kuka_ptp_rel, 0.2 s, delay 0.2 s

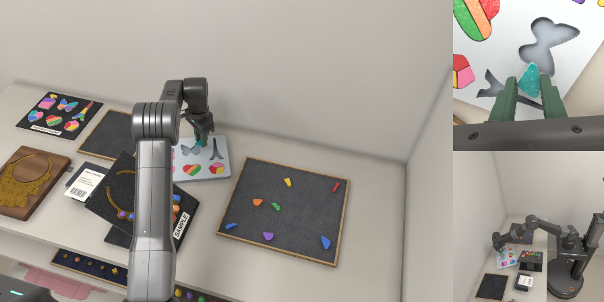R joints -17 68 41 0 72 -126, 754 147 61, 0 -1 -100, 60 80 -1, 26. Torso joints 509. Base. Camera -178 -249 1084, 65 21 -73, 29 -96 -2

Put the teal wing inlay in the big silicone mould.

PTP_REL {A1 -0.20, A2 0.99, A3 -0.60, A4 -0.23, A5 0.02, A6 -0.77}
GRIP(21.6)
